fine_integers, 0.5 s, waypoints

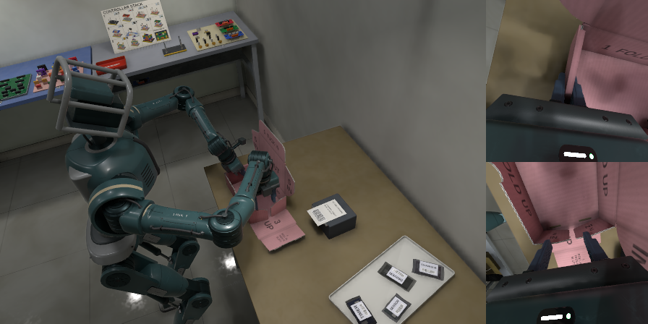R 491 -143 93, 0 0 -100, 99 10 0, 60. L 479 91 37, 41 6 -91, 12 -99 -1, 9. Base. Camera 275 -1013 1113, 14 73 -67, 95 -29 -12
49128,-14285,9311,-21019,-23322,-9,6039,47883,9063,3677,-30289,-1728,-6640,947,0,0,0

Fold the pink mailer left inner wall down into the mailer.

50660,-18816,10778,-23623,-18727,14,38,47912,9117,3432,-30227,-1746,-6828,18,-2,11,3
